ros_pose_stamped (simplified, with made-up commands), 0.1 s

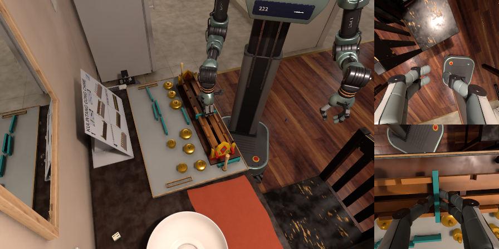R 316 -250 851, 4 2 -100, 86 50 5, 7, tips 0 -12 145, 12 12 147, -12 11 147. L 341 300 967, 0 4 -100, 0 -100 -4, 23, tips 0 20 146, 12 -19 146, -12 -19 147. Base. Camera 1174 -163 1800, -62 -13 -77, -21 98 0
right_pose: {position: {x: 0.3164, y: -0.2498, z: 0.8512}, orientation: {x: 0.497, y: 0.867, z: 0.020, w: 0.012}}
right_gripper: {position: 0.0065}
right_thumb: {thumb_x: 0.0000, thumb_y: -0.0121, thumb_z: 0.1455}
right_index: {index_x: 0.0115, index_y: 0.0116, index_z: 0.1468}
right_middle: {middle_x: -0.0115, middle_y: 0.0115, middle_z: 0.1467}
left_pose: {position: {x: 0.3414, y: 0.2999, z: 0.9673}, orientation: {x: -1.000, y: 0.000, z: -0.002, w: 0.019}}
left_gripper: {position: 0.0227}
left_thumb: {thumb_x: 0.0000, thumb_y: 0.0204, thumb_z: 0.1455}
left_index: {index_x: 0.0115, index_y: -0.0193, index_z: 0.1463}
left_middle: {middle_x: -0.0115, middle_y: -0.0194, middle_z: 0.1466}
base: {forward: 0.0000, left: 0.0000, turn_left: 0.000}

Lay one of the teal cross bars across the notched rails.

right_pose: {position: {x: 0.3163, y: -0.2498, z: 0.8513}, orientation: {x: 0.497, y: 0.867, z: 0.020, w: 0.012}}
right_gripper: {position: 0.0110}
right_thumb: {thumb_x: 0.0000, thumb_y: -0.0151, thumb_z: 0.1455}
right_index: {index_x: 0.0115, index_y: 0.0146, index_z: 0.1468}
right_middle: {middle_x: -0.0115, middle_y: 0.0145, middle_z: 0.1467}
left_gripper: {position: 0.0234}
left_thumb: {thumb_x: 0.0000, thumb_y: 0.0203, thumb_z: 0.1456}
left_index: {index_x: 0.0115, index_y: -0.0191, index_z: 0.1463}
left_middle: {middle_x: -0.0115, middle_y: -0.0193, middle_z: 0.1464}
base: {forward: 0.0000, left: 0.0000, turn_left: 0.001}
